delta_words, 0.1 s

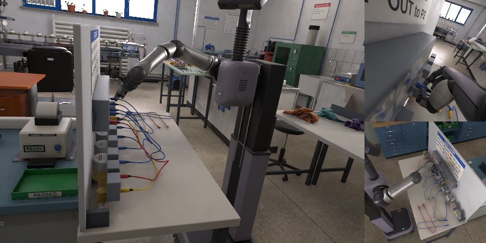R -281 319 1135, -49 87 -9, -19 0 98, 1, tips 14 29 90, 15 47 92, 5 38 53, -9 36 47. Base. Camera 1352, 3 32 95, 99 -10 0

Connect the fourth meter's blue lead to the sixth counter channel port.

R left 9 up 1 near 4 tipaway 0 close 1t505524484i505477482m500500500r500500500 B500500500
